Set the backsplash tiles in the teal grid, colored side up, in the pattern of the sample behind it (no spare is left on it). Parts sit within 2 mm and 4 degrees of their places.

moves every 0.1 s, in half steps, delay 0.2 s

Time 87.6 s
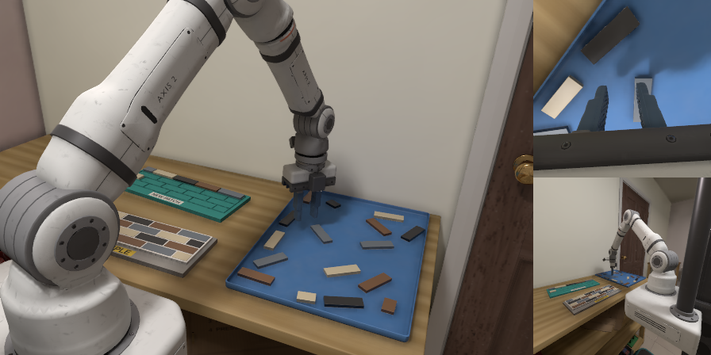C525 R529626472500600500592500539031e487502422

R511502492
R503500498
hold
hold
R500506500
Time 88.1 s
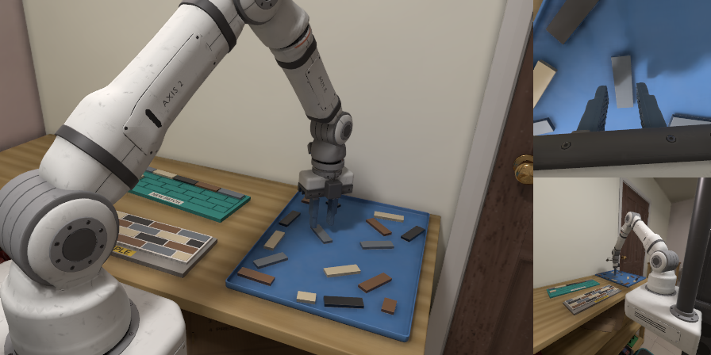C525 R536627469500600500594500533031e491503420

R502514499
R503522500500502500500
R503522500
R500520500
R500514500
R500510500
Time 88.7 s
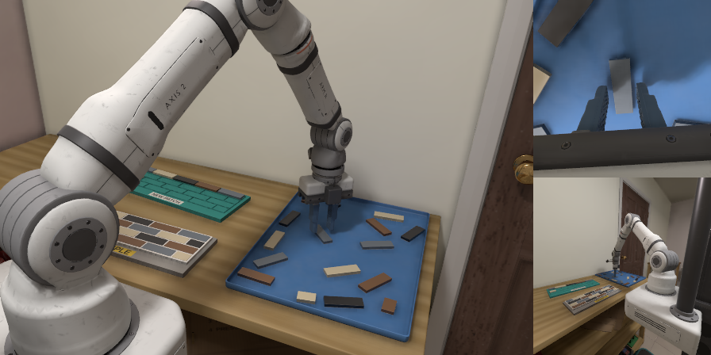C525 R536631469500600500595500533031e493506421

R500504500
hold
R500498500500500500469
R500500500
hold
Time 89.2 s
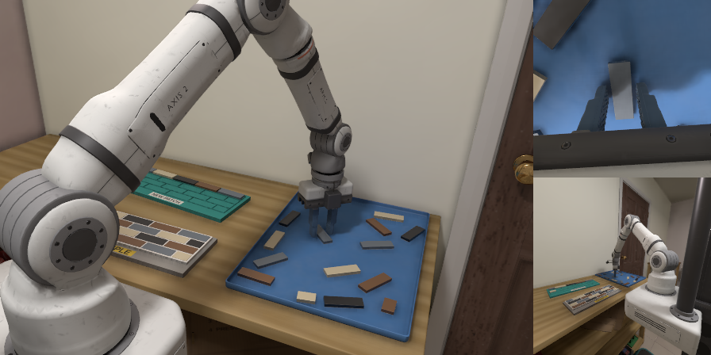C525 R536634469500600500595500532031e494507422

hold
hold
hold
R500490500
R497478500
R491468504500496500500
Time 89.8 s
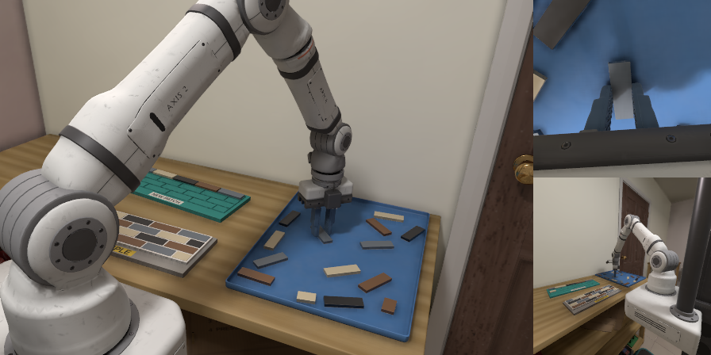C525 R536633469500600500595500532021e494507422

R478468510500492500500
R460470523500488500500
R441476534500484500500
R423480544500482500500
R411486550500482500500
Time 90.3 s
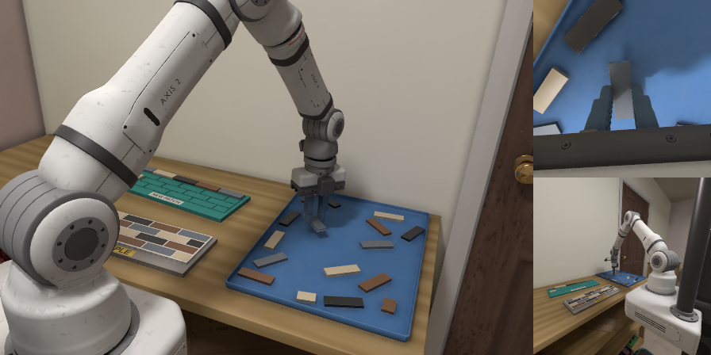C525 R530626472500600500592500538021e489502421

R403492553500484500500
R400496555500484500500
R400498555501484502500
R400500555501482502500
R401500557501482502500
